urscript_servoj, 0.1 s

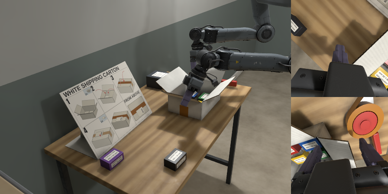R joints -21 -6 10 117 22 -103 22, 279 -287 135, -8 13 -99, -82 -58 -1, 94. L joints 7 5 -39 91 37 -71 -12, 504 92 141, 45 6 -89, -21 -96 -17, 0. Torso joints 601. Camera 840 1016 659, -16 -88 -44, -98 20 -5
servoj([-0.3591, -0.1013, 0.1697, 2.0464, 0.3812, -1.7924, 0.3870]) # right
rq_move(0) # right
servoj([0.1264, 0.0839, -0.6728, 1.5847, 0.6415, -1.2355, -0.2132]) # left
rq_move(255) # left
set_torso([0.601])

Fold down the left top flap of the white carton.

servoj([-0.3444, -0.0888, 0.1441, 2.0391, 0.3816, -1.7989, 0.4156]) # right
servoj([0.1276, 0.0931, -0.7116, 1.5963, 0.6728, -1.2446, -0.2070]) # left
